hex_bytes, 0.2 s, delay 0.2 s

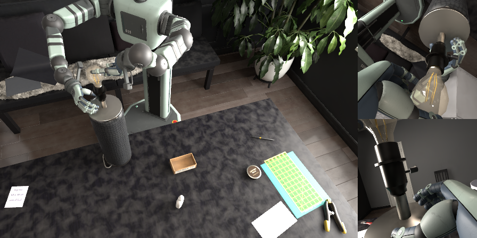R -270 767 624, 93 34 -16, -6 -28 -96, 56, tips 17 6 105, 18 74 106, 3 75 105, -9 76 102. L -232 601 618, -97 25 -3, -18 -75 -64, 42, tips 13 0 105, 11 -72 105, 5 -37 56, -8 -35 50. Camera 1200, 5 81 59, 100 -7 0

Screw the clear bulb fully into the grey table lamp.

8008008018008008004A18008008008008008008008008008008008007ED7DD81974B9097A86D1800800800800800800800800800800800800
